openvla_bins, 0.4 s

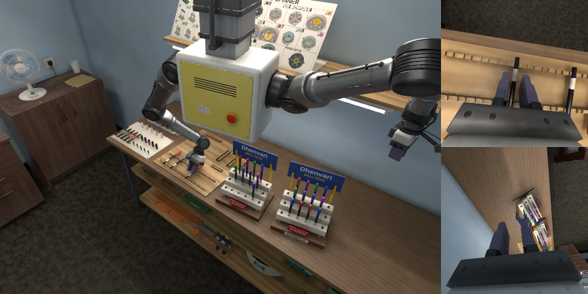R 607 23 973, 1 77 63, -74 43 -52, 24. L -164 131 1614, -37 91 18, -76 -41 51, 21. Base. Camera 1171, -1 -78 -63

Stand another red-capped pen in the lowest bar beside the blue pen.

128 128 128 128 128 128 66 128 137 136 128 128 128 20 128 128 128
